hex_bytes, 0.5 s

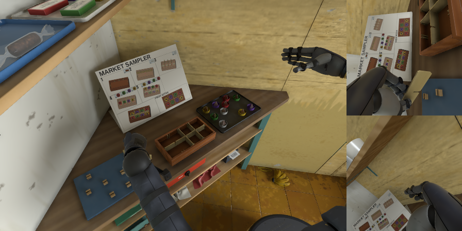R 375 325 566, -97 19 13, 13 0 99, 96, tips 15 -12 123, 21 106 124, 4 106 125, -13 107 122, -28 104 102. L -176 585 399, -55 80 23, -25 11 -96, 0, tips 15 -39 124, 24 -53 125, 6 -53 125, -10 -43 56, -22 -42 51. Camera 693, -2 71 71, 100 3 0

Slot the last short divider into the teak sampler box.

800800800800800800000800800800800800800800800800800800800800800800A6D4BF6AFA94845B96FEE800800800800800800800800800800800800800800800
